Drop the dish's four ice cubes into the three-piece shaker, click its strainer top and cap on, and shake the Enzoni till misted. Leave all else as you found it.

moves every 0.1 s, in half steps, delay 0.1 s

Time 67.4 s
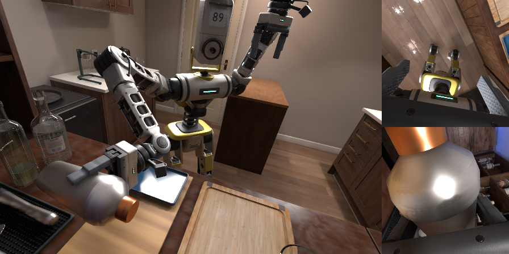C528 R455573303445499416503400499077e445531391 L566516420501600500412500452110e586497480

R477498510
R559500482
R524498493
R444498521
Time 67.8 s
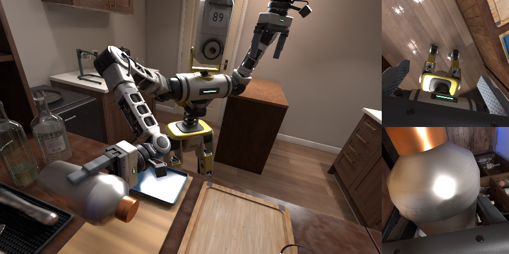C528 R455573303445499416503400499077e445531391 L566516420501600500412500452110e586497480

R477498510
R557500482
R525498491
R445498519
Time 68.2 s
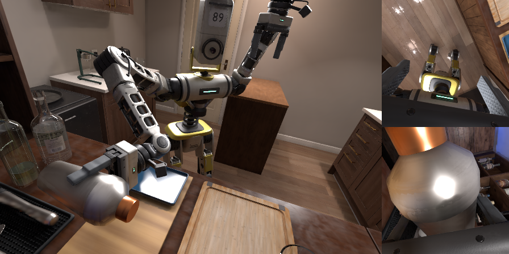C528 R455573303445499416503400499077e445531391 L566516420501600500412500452110e586497480

R477498510
R568498480
R586498474
R540500490
